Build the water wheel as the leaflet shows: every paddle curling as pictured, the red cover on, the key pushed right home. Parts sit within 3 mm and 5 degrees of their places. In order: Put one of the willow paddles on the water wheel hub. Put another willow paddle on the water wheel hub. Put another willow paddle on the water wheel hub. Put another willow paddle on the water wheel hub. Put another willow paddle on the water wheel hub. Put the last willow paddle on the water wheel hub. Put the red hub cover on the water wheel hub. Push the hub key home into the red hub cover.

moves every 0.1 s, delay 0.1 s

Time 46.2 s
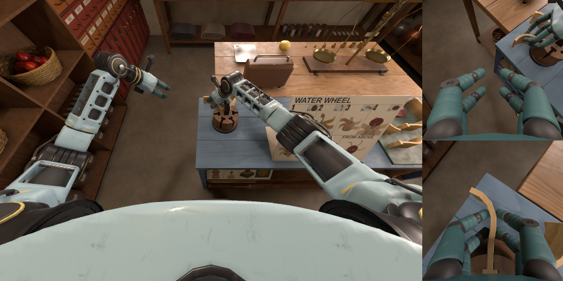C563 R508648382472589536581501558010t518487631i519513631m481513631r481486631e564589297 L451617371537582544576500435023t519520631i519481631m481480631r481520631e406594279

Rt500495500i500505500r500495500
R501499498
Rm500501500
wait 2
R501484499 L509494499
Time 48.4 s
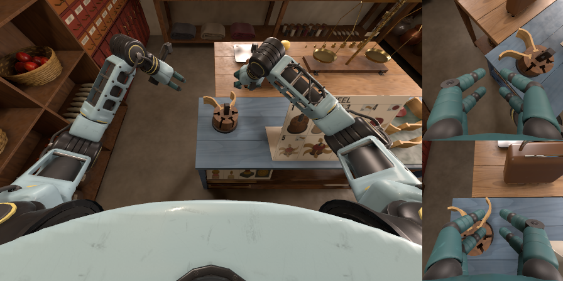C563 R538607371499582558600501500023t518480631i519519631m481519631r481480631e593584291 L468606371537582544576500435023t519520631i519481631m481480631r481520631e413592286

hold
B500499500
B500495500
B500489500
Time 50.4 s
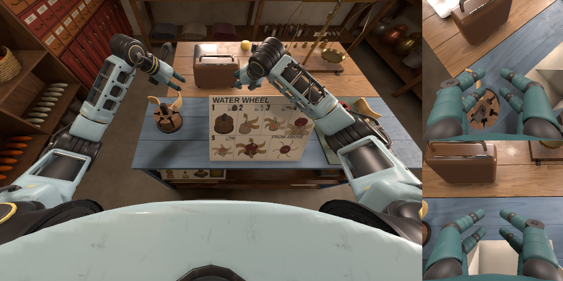C563 R539607371500582557600500500023t518480631i519519631m481519631r481480631e589584291 L468606371537582544576500435023t519520631i519481631m481480631r481520631e409592286

B500424501
B500424500
B500424500
B500425500
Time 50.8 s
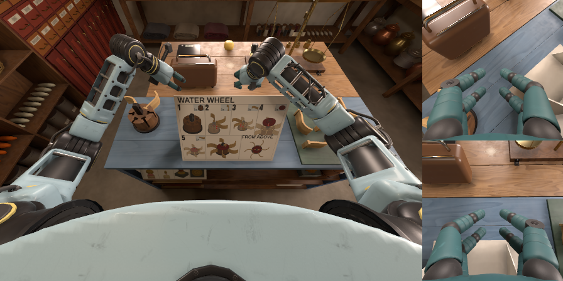C563 R539607371500582557600500500023t518480631i519519631m481519631r481480631e589584291 L468606371537582544576500435023t519520631i519481631m481480631r481520631e409592286

B500426500
B500428500
B500430500
B500432500
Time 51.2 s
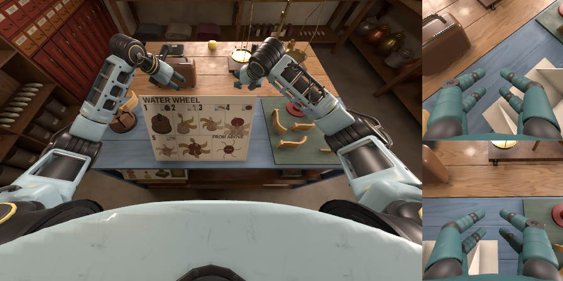C563 R538607371500582557600500500023t518480631i519519631m481519631r481480631e589584291 L468606371537582544576500435023t519520631i519481631m481480631r481520631e409592286

B500435500
B500438500
B500441500
B500445500
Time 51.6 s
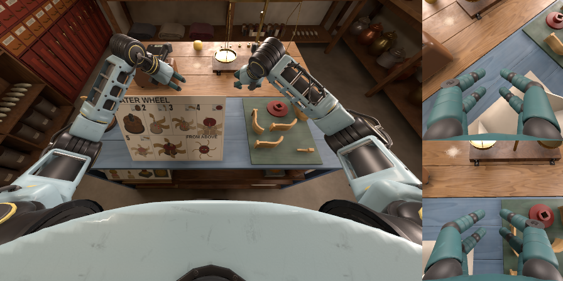C563 R538607371500582557600500500023t518480631i519519631m481519631r481480631e590584291 L468606371537582544576500435023t519520631i519481631m481480631r481520631e410592286

B500450500
B500455500
B501460500
B501465500
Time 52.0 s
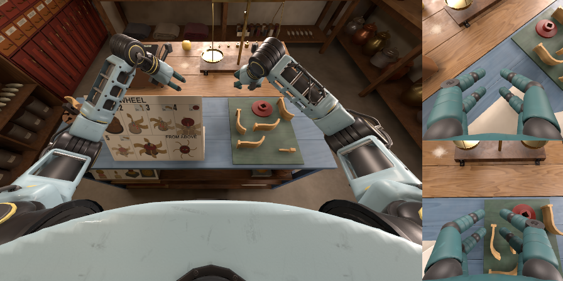C563 R538607371500582557600500500023t518480631i519519631m481519631r481480631e590584291 L468606371537582544576500435023t519520631i519481631m481480631r481520631e410592286

B500470500
B500475500
B500481500
B500487500
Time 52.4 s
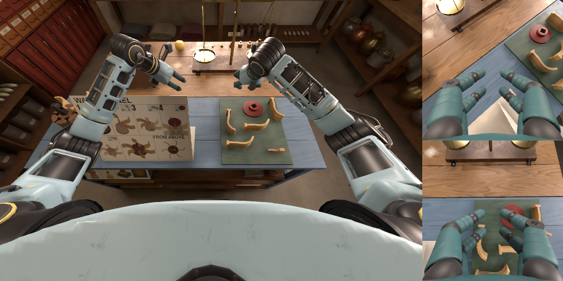C563 R538607371500582557600500500023t518480631i519519631m481519631r481480631e592584291 L468606371537582544576500435023t519520631i519481631m481480631r481520631e411592286

B500493500
hold
hold
hold
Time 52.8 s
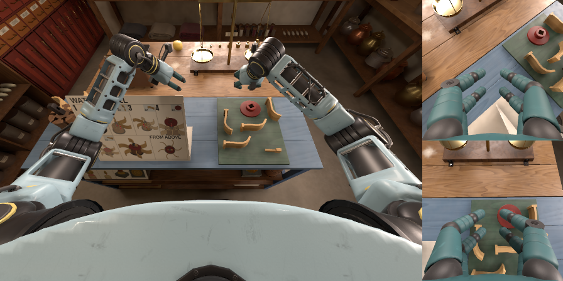C563 R538607371500582557600500500023t518480631i519519631m481519631r481480631e593584291 L468606371537582544576500435023t519520631i519481631m481480631r481520631e413592286

hold
hold
L503485497500503500500
L507471494499507501500
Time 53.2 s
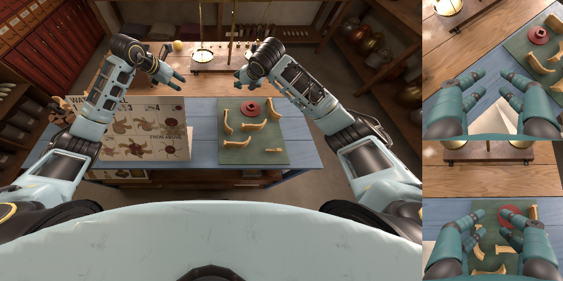C563 R539607371500582557600500500023t518480631i519519631m481519631r481480631e593584291 L468606371537582544576500435023t519520631i519481631m481480631r481520631e413592286

L519462485499511501500
L533465476498514502500
L545479467498516502500
L552494462498517502500e519503508
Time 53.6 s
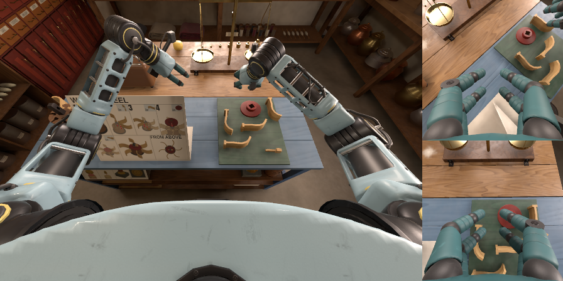C563 R539607371500582557600500500023t518480631i519519631m481519631r481480631e593584291 L475596366541583538568500427023t519520631i519481631m481480631r481520631e414588290

L553508460498516502500e520510503
L553517460498516502500e522513501
L552523461498516502500
L551527462498517502500
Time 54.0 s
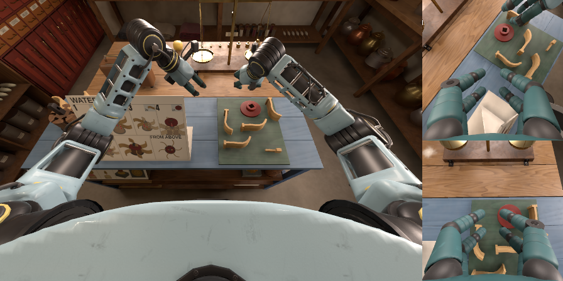C563 R539607371500582557600500500023t518480631i519519631m481519631r481480631e593584291 L492598354544585529554500416023t519520631i519481631m481480631r481520631e420590292

L550530463499517502500
L549532463499517502500
L548535464499516502500e524515496
L547536465499516502500e525514495
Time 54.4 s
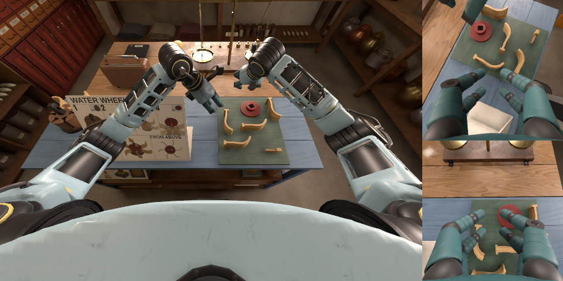C563 R538607371500582557600500500023t518480631i519519631m481519631r481480631e593584291 L508608342546587519537501407023t519520631i519481631m481480631r481520631e427594291

L546539466499516502500e526514494
L545540466499516502500
L542542468499516502500
L539542470500515502500
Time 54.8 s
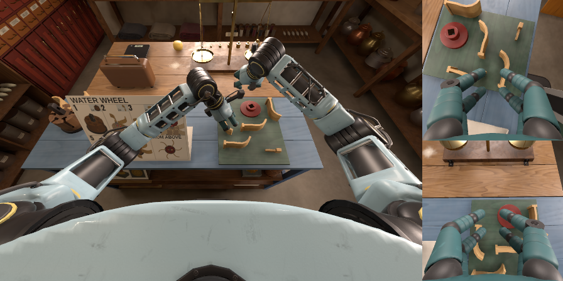C563 R538607371500582557600500500023t518480631i519519631m481519631r481480631e593584291 L524621331546588509520500402023t519520631i519481631m481480631r481520631e435599290

L531539476500513501500
L523534482500511501500
L513523489
hold
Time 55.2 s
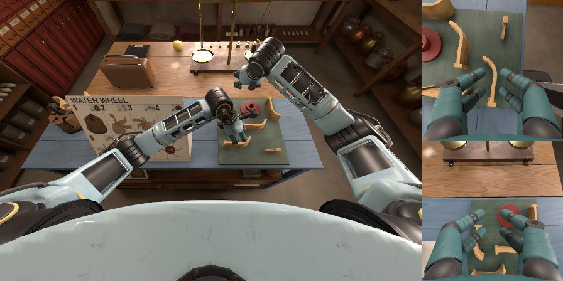C563 R538607371500582557600500500023t518480631i519519631m481519631r481480631e593584291 L534634323545589502505500400023t519520631i519481631m481480631r481520631e442601288

hold
hold
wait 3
L498499500
hold
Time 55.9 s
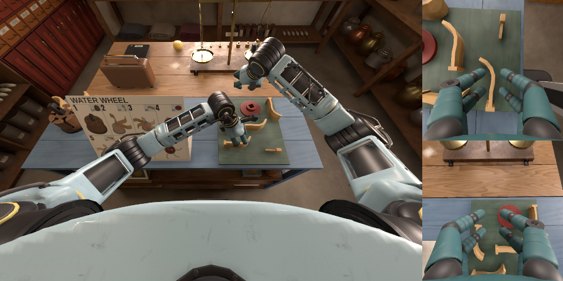C563 R538607371500582557600500500023t518480631i519519631m481519631r481480631e593584291 L535636323545589501504500400023t519520631i519481631m481480631r481520631e443602288

hold
hold
hold
L499515499501501500500e501506495
L499529499e501509491
